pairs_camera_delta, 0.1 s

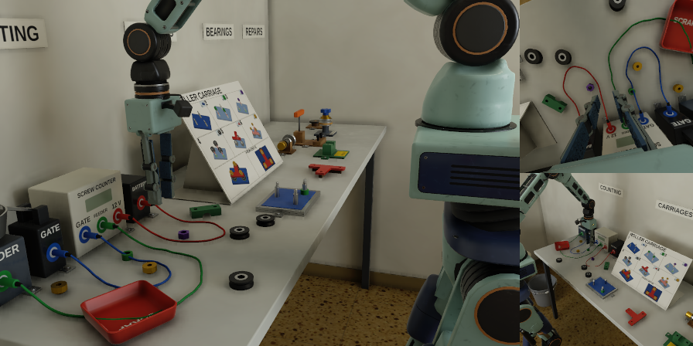R -193 34 937, 3 96 28, -40 27 -88, 31. Base. Camera 1206, -3 -96 -28

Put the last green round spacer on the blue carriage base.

position x=-38 y=+20 z=-28 rotation rx=+0.0 ry=-2.7 rz=-0.7
